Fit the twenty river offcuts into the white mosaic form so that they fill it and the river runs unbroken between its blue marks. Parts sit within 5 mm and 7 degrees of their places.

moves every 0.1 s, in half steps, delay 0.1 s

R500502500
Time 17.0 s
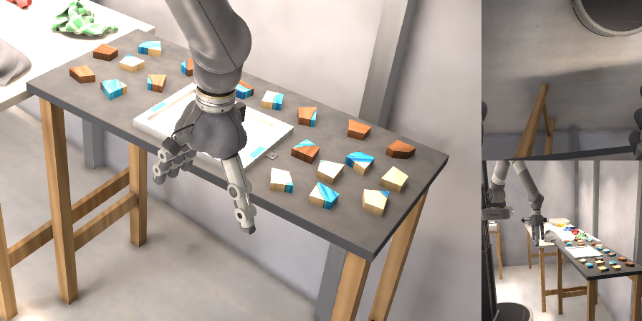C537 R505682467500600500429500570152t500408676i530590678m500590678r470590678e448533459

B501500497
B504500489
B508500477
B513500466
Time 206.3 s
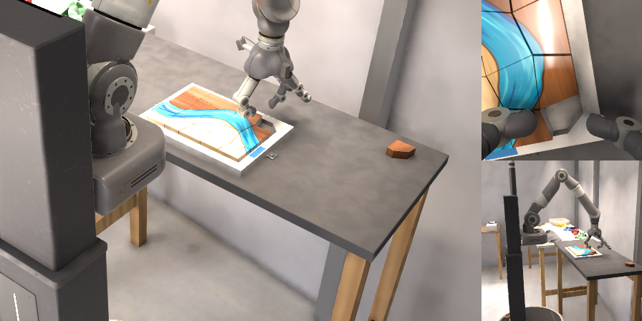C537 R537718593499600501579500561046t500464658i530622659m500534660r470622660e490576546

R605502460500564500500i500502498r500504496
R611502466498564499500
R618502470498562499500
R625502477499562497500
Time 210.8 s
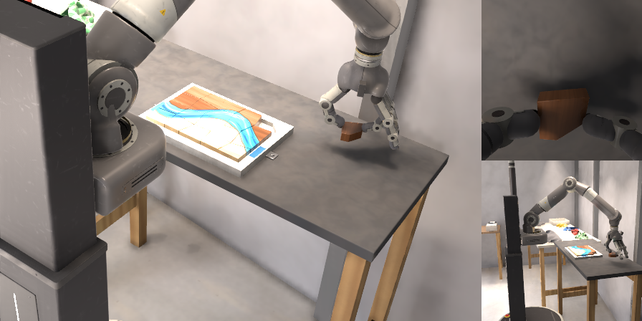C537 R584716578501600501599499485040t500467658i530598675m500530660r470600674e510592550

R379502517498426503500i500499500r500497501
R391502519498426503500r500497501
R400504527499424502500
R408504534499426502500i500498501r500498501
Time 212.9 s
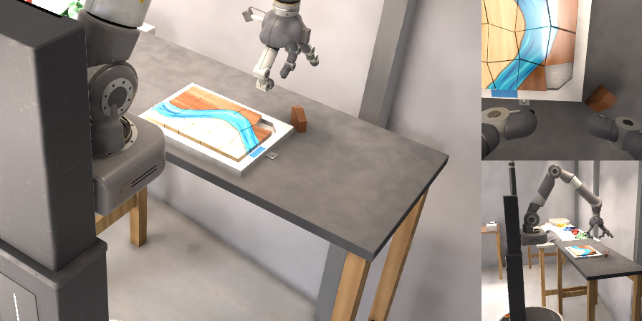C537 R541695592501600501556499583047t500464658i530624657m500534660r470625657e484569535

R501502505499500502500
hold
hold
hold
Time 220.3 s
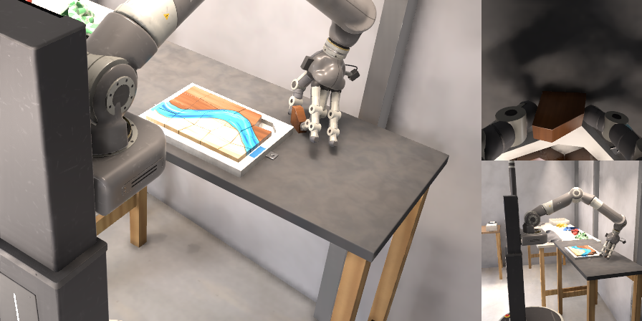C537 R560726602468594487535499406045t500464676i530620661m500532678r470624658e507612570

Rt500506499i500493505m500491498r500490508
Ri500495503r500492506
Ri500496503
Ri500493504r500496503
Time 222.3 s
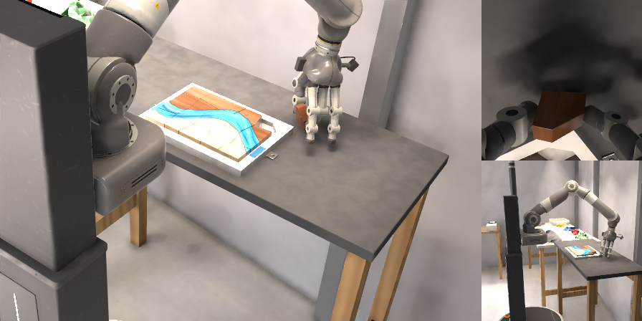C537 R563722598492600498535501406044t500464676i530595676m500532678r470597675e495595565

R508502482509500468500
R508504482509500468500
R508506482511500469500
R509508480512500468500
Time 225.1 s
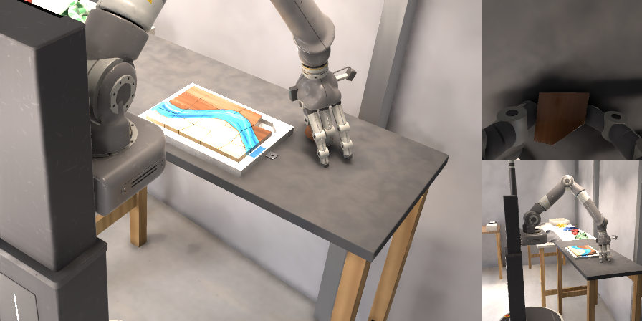C537 R570728588520598508535500406044t500465676i530595676m500532677r470597675e492589561

Rt500499500m500501500r500501500
Rt500498500m500502500r500501500
Rt500496500m500503500r500500501
Rt500495500m500504500r500499500
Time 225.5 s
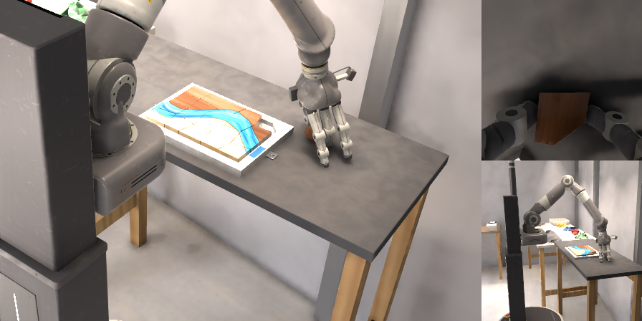C537 R570728587520598508535500406046t500464675i530595676m500534678r470598675e492589561

R500508500t500492500i500514493m500507500r500507496
Rt500491501i500517491m500508501r500519488
Rt500491501i500520488m500508501r500521487
Rt500492501i500517488m500508501r500518487
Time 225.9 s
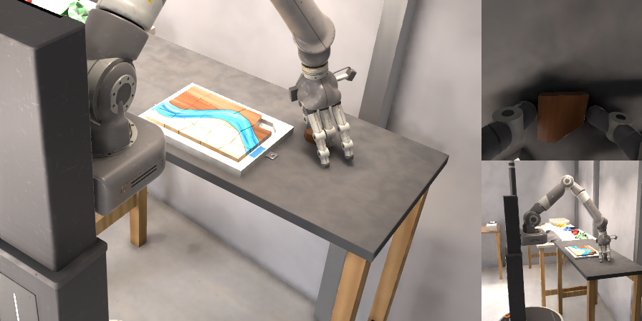C537 R570728587520598507535500406054t500460675i530605671m500537677r470605671e492589561

Ri500513490m500508501r500511491
hold
Rt500499501i500504496m500504501
R500502500498500503500t500503500i500501499m500496500r500501500
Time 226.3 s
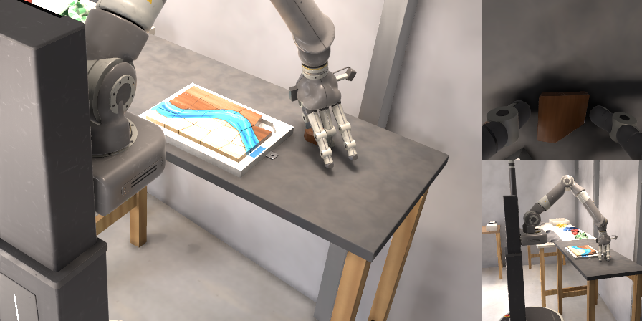C537 R570728588520598508535500406063t500454676i530622659m500541677r470623658e492589561

R502496501498500508500t500507499i500495504m500490499r500495505
R503484502495500513500t500511498i500493506m500484497r500493506
R504470500493500517500t500501500i500502499m500503501r500501499
R502458501494500518500i500505496r500505496
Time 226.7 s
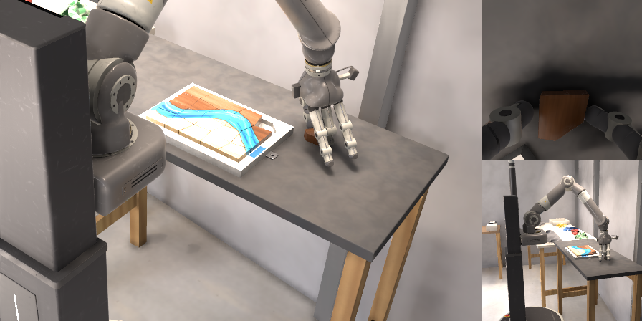C537 R570725588513599505535500406046t500461675i530619662m500530676r470618663e493590562

R502454501494500518500m500510502r500508493
R503460499495498513500r500504496
R503470499497500510500i500502498
R502484501499500506500i500503497
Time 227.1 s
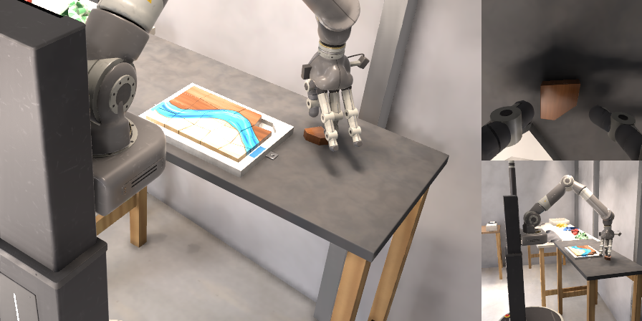C537 R570716588502600501535500406059t500458676i530622659m500540678r470624657e494589560

hold
hold
hold
hold
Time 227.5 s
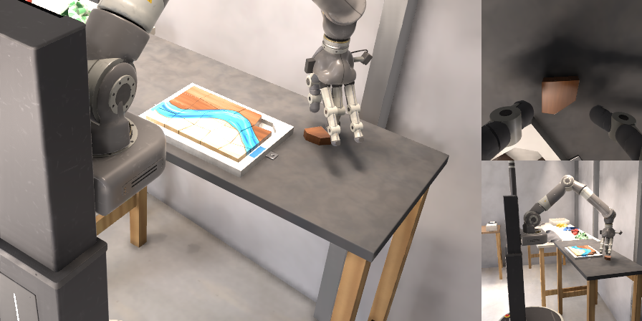C537 R571714588500600500535500406060t500458676i530622659m500540678r470625657e494589560

Rt500497501m500503500
Rt500486504m500515503
Rt500467504m500526503
Rt500458501m500540501
Rt500462497m500536497
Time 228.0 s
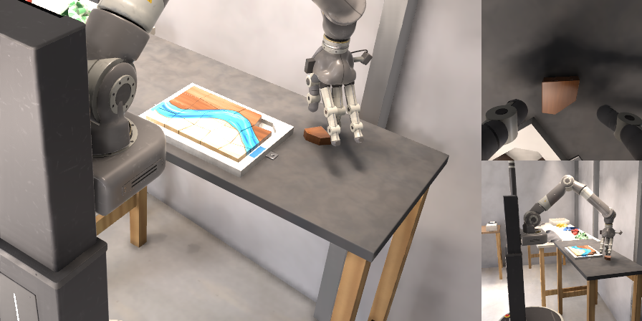C537 R571714588500600501535500406098t500438680i530622659m500560682r470625657e494589560

Rt500476495m500524496
hold
hold
hold
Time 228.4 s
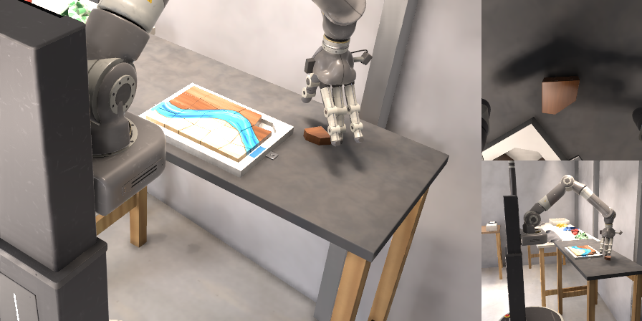C537 R571714588500600501535500406152t500410677i530622659m500589678r470625657e494589560

R500508500t500507500i500503498m500492500
R500512500t500511500m500488500
R500518500t500511500m500489500
R500522500t500509499m500490499
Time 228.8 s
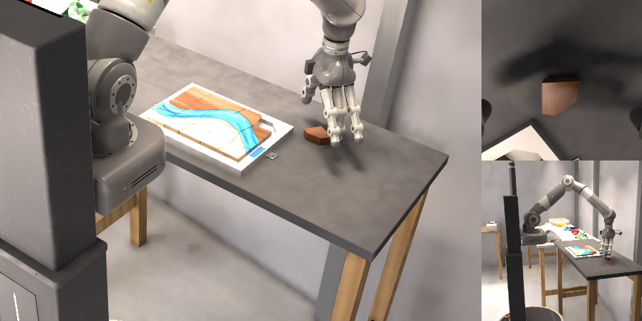C537 R571715588500600501535500406145t500415677i530623658m500582679r470625657e495590561

R500524500t500507499m500489499
R500520500500502500500t500507499m500489499
R500514500t500507500m500488500
R500508500t500507500m500487501
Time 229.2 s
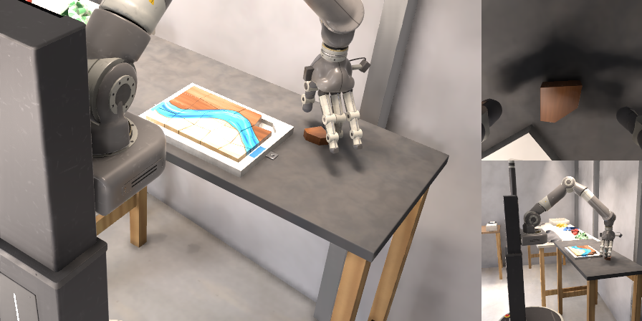C537 R570720588500600500534500406119t500425676i530624657m500567678r470625657e496592562

Rt500507500m500487501
Rt500508500m500488500
Rt500509500m500489499
R499502502500502500500t500509500m500488493
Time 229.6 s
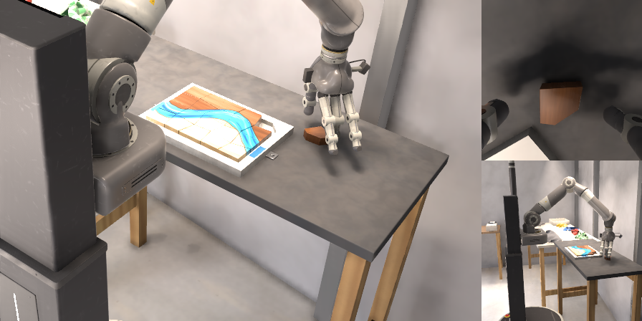C537 R571721588500600501534500406099t500432676i530625657m500554678r470625657e496592562

Rt500510500m500488488
Rt500510500m500488484
Rt500510500m500496493
Rt500510499m500497494
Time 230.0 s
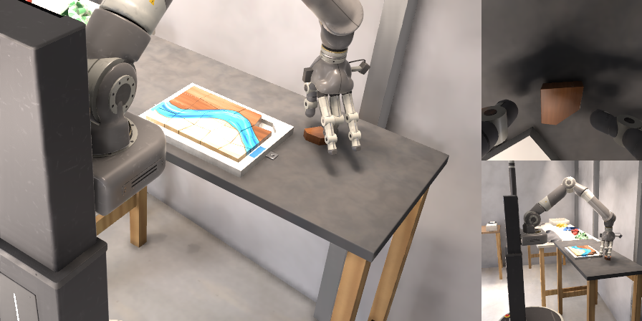C537 R570721588500600501533500406072t500442676i530625657m500537667r470625657e496592562

Rt500511493m500499497
R500502500500502500500t500512488
Rt500512484
Rt500508494i500499501m500497499r500499501
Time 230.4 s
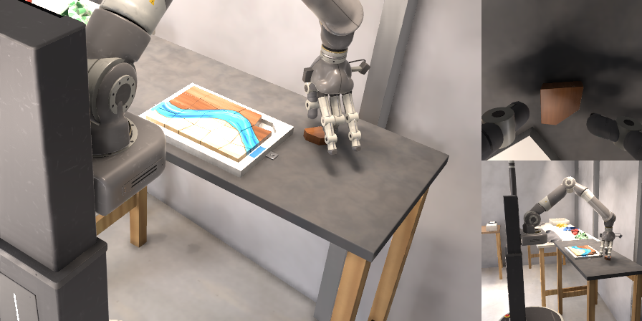C537 R570721588500600501533500406055t500456671i530625657m500534661r470625657e496592562

Rt500502503i500495504m500494498r500495504
Rt500497503i500501500m500501500r500500501
Rt500500494m500502500r500501499
R499502502499502502500t500501493
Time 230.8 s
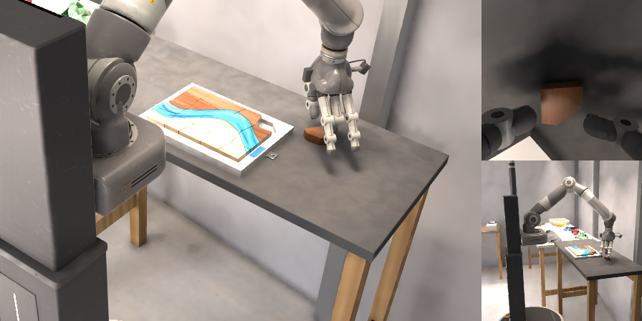C537 R570721588500600501533500405046t500462666i530622659m500531659r470622659e496592562

hold
hold
Rt500500499
hold
hold
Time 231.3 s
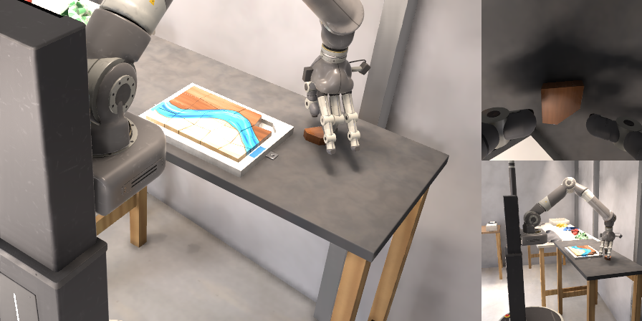C537 R570721588499600500532500405047t500464658i530625657m500534660r470624657e496593563

R500502500500502500500
hold
hold
R499502502
hold
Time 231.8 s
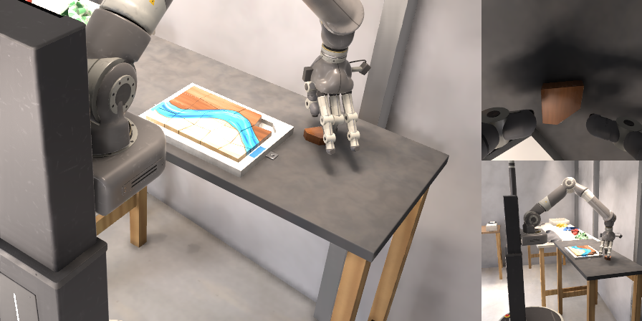C537 R570720588499600500531500405047t500464658i530625657m500534660r470624657e496593563

hold
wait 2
R501510498
R501520498499500497500
R501526498
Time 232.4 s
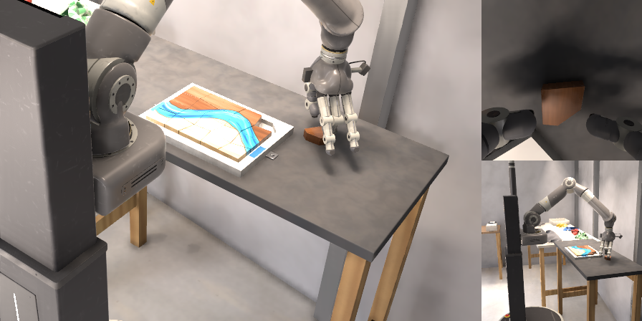C537 R570722588500600500531500405047t500464658i530625657m500534660r470624657e496594563

R500526500
R500524500
R500520500t500499501
R500514500t500501500i500498501m500497499r500499501
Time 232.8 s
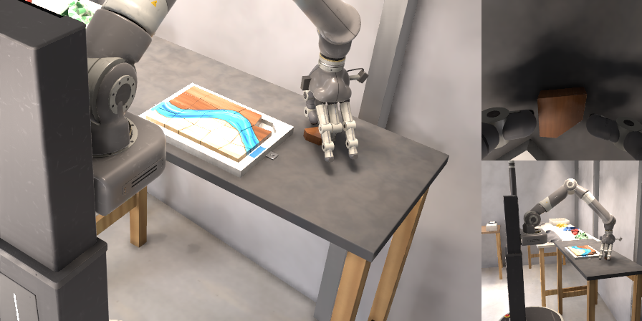C537 R570727588500600500531499405047t500463658i530625657m500534660r470624657e498596565

R500508500t500503500i500500501m500497500r500501500
Rt500505500i500501500m500496501
Rt500504500m500496501
Rt500506500m500496501
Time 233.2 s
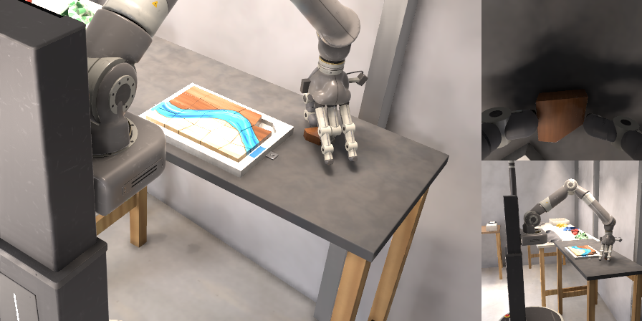C537 R570728588501600500531499405041t500466658i530625656m500531660r470625656e498597565

Rt500503499i500498501m500497499r500498501
Rt500505498i500497503m500494497r500494505
Rt500507497i500494505m500490495r500493506
Ri500492506r500492506
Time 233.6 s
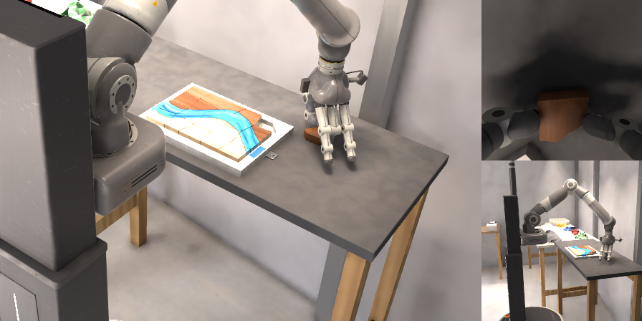C537 R570728588501600500531499405040t500467658i530620661m500530660r470621660e498597565

Ri500491507m500489496r500492506
R500498500i500492506r500492506
R500494500i500492505r500492505
R500482500i500496503r500492505
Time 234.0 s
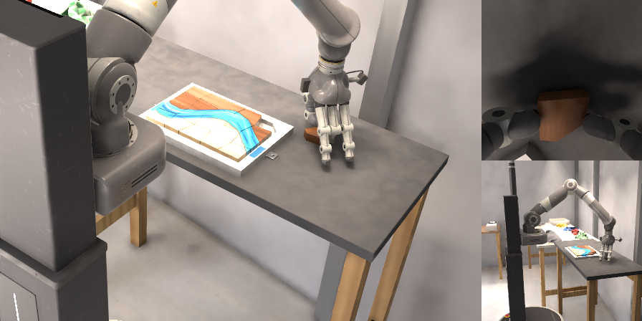C537 R570727588501600500531500405040t500467659i530609669m500530660r470611667e498596565

R498470499500496500500i500497502r500492505
R491462499500484500500i500496502r500492505
R486462501500470500500i500499501r500492505
R476468502500448500500i500499501r500492504
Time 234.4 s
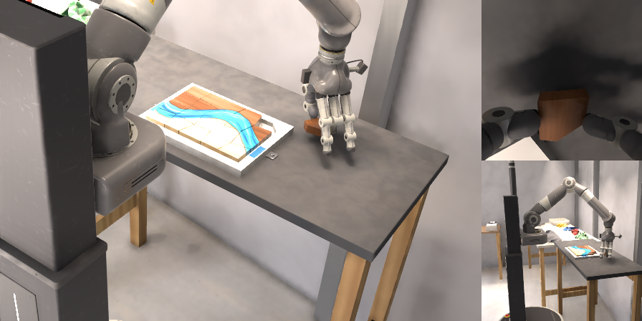C537 R569719588501600500542500409040t500467659i530605672m500530660r470601673e495591561

R467478504500430500500i500498501
R463488504499422502500i500500499
R462496505499420502500i500502499r500498501
R462502505499420502500
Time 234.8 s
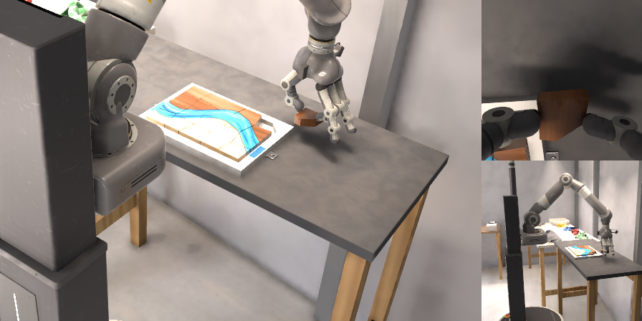C537 R562716589501600500581500441040t500467659i530601675m500530660r470596676e493585556

R461502503499420502500
R461502503500420500500
R461502503502420501500
R462502505501418503500
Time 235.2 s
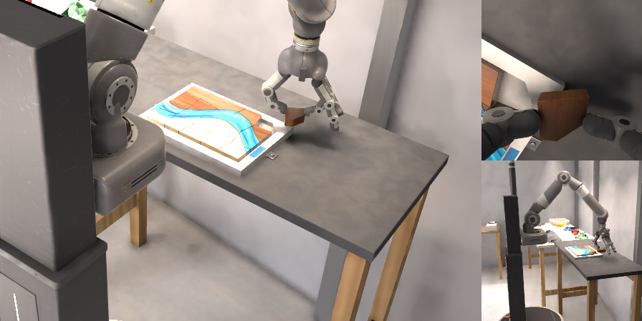C537 R552716590500600501600500507040t500467659i530606672m500530660r470595676e493580549

R463502504500418500500
R461502503500420500500
R460504504499422502500
R467508504499430502500
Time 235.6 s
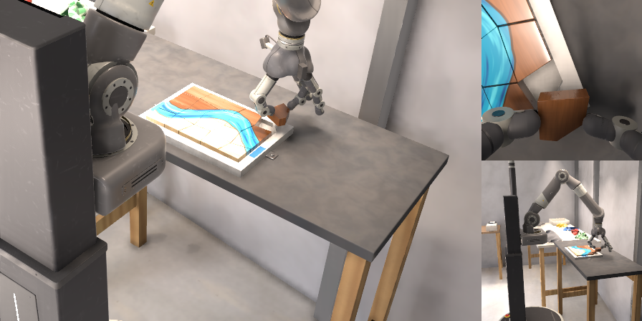C537 R545716591500600501581500558040t500467659i530606672m500530660r470595676e493578545

R473510503500440500500
R481510500500460500500
R490510501500480500500
R497510501
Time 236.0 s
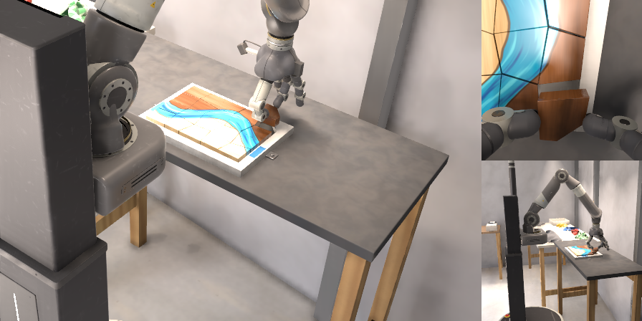C537 R540717592500600500553500585040t500467659i530606672m500530660r470595676e493577543

hold
hold
hold
hold
R497506501497498494500
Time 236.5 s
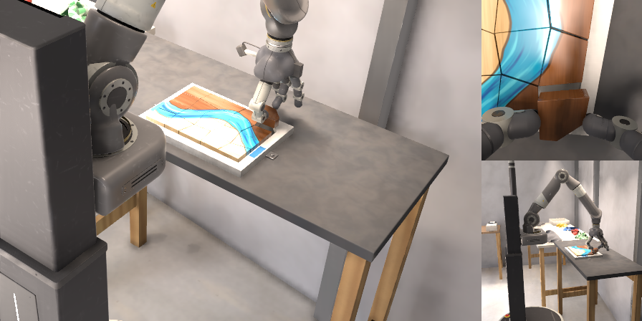C537 R539718592500600500552500585040t500467659i530606672m500530660r470595676e494577543

R495510501494498490500
R496512502
R498514499
R499516497
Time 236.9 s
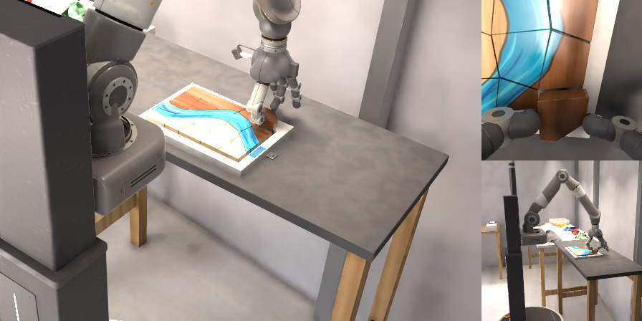C537 R539720592504600498551500586040t500467659i530606672m500530660r470595676e492577546

R494514499
R494514499
R498514499
R501514498
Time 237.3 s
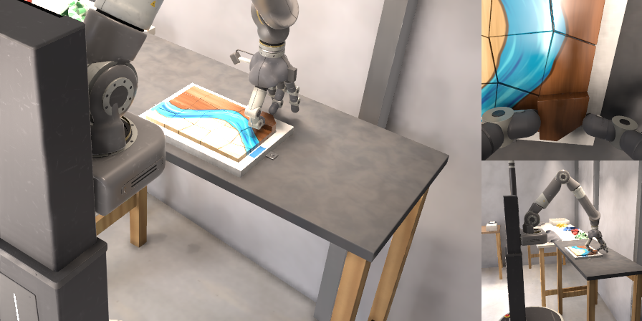C537 R538723591504600498551500586040t500467659i530606672m500530660r470595676e492579547

R502512501
R500508500
R500506500
hold
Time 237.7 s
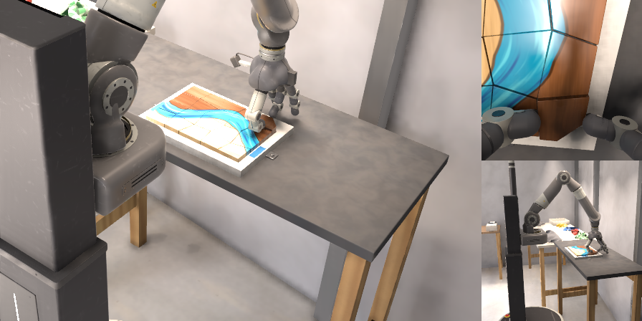C537 R538725591504600498551500586040t500467659i530606672m500530660r470595676e493579548

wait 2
R501502498t500504498i500501499m500495498
Rt500501500i500501500m500499500
R500502500t500498500m500502500
Rt500497500i500501499m500503500
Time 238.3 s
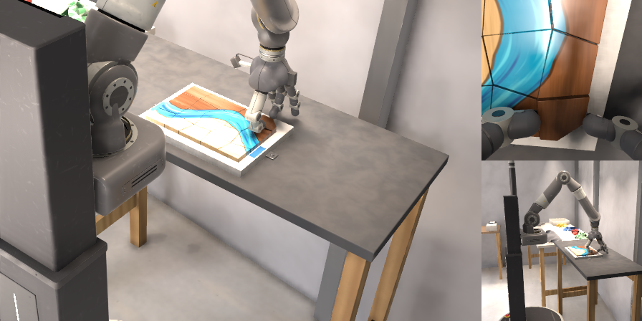C537 R538725591504600498551500586040t500467659i530605673m500530660r470595676e493580548

Rt500496500m500504500
Ri500510494r500514492
Ri500514490r500519489
Ri500514490r500519488
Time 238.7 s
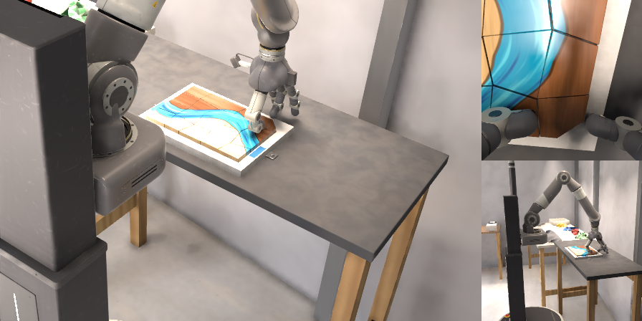C537 R538725591504600498551500586046t500464658i530607671m500534660r470597675e493580548

R500498500i500510492r500516489
R500488500i500506495r500511492
R498470499t500496506m500509513r500508494
R498450499t500490515i500504496m500510516r500504496
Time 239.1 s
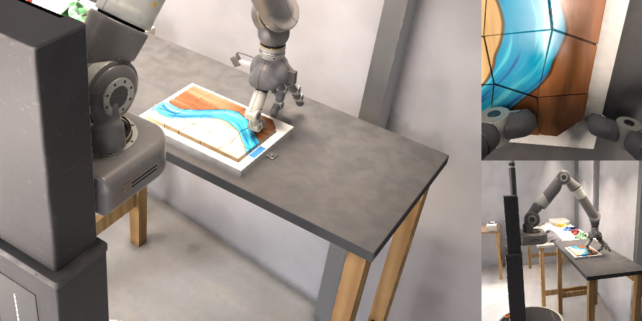C537 R538723591504600498551500586048t500464659i530621660m500535661r470621660e492578546

R480434502t500489515m500507512r500502498
R452424507500498500500m500503505
R415422510t500496505i500504496
R382420514501500503500t500498501i500503497r500501499
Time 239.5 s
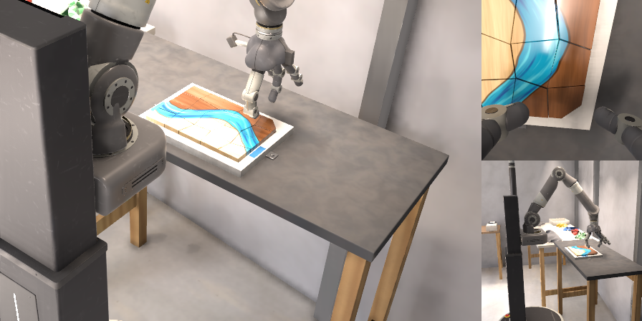C537 R533710592504600498551499586069t500452674i530621660m500545676r470624658e485571540

R362422518t500502498
R354422518500500504500
R360426517500500504500i500503497
R370436516500500504500
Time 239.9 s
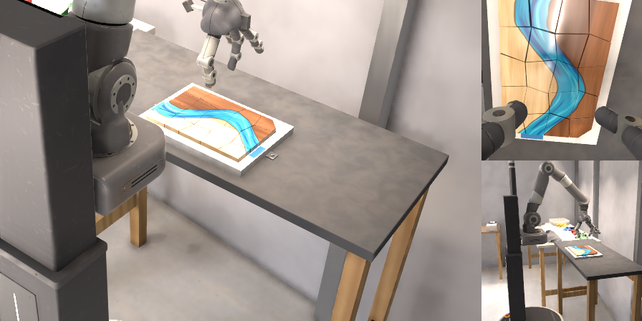C537 R501689596503600500551499586070t500452675i530620661m500546676r470625657e464560524

R398454512500500504500i500503497
R439474508500500504500i500503497
R473490507i500506495
R491498504
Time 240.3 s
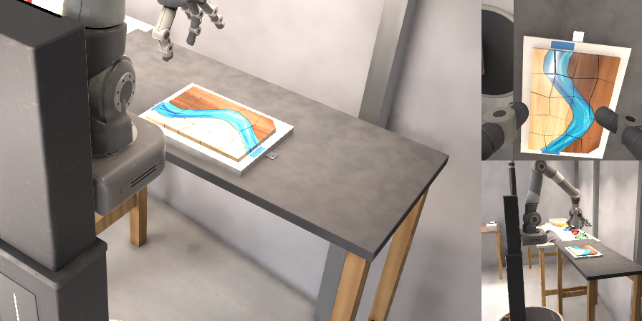C537 R483680598502600500551499586070t500453674i530618663m500546676r470625657e459559518

R497502501i500508493
Ri500503497
hold
hold
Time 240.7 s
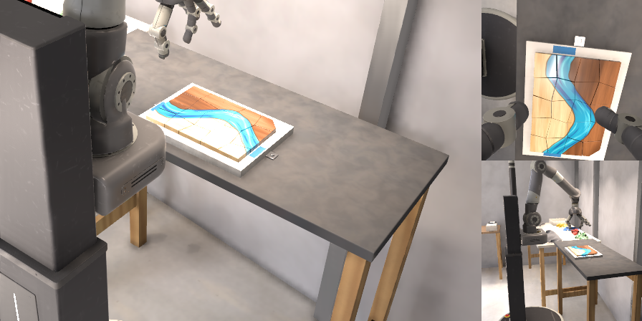C537 R482680598501600500551500586070t500453674i530625657m500546676r470625657e459559518

hold
hold
hold
hold
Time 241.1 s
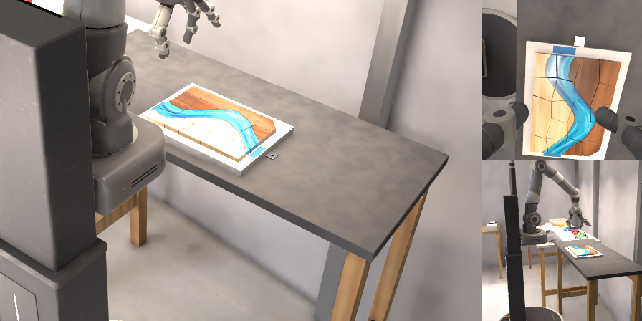C537 R482680598501600500551500586070t500453674i530624657m500546676r470625657e459559518

hold
hold
hold
hold
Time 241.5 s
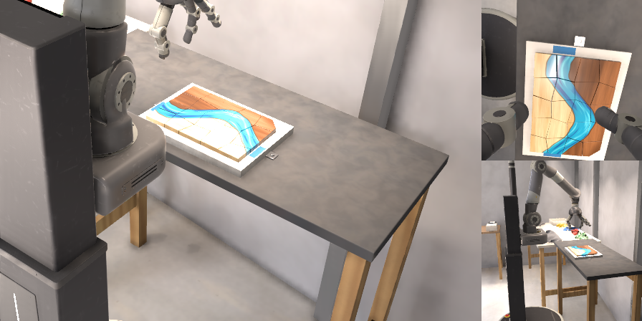C537 R482680598501600500551500586070t500453674i530624657m500546676r470625657e459559518

done
